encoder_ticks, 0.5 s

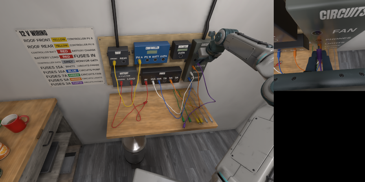R joints 37 45 59 67 -34 55 -7, 761 -27 1187, 50 20 -85, 36 -93 -1, 12. Torso joints 560. Base. Head 15 43. Camera 4 171 1577, 71 18 -68, 25 -97 0
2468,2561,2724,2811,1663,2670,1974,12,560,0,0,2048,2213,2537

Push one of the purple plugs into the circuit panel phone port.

2460,2560,2718,2804,1660,2667,1986,0,560,0,0,2048,2213,2537
